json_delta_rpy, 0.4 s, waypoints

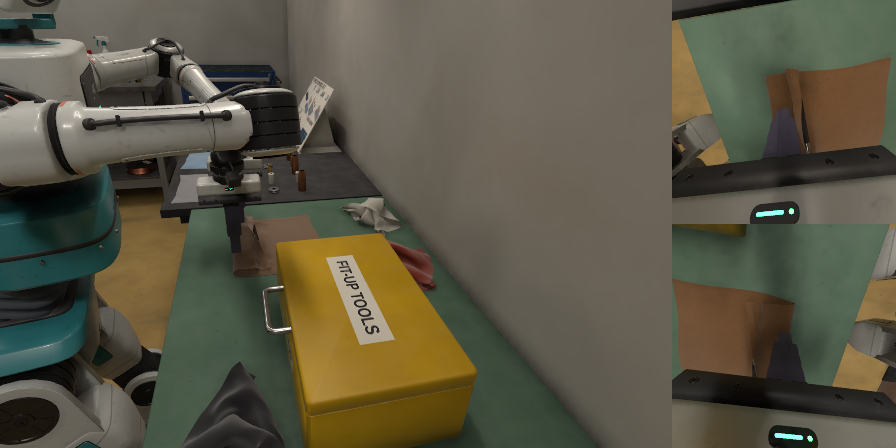R 354 26 45, 0 -1 -100, -98 21 0, 0. L 398 169 44, 0 0 -100, 98 -21 0, 0. Base. Camera 215 -765 511, 40 79 -46, 90 -43 3

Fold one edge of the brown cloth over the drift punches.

{"right": {"position": {"x": -8.5, "y": 1.6, "z": -11.7}, "rotation": {"roll": 0.0, "pitch": 0.2, "yaw": 0.1}}, "left": {"position": {"x": -5.1, "y": 1.7, "z": -11.2}}}
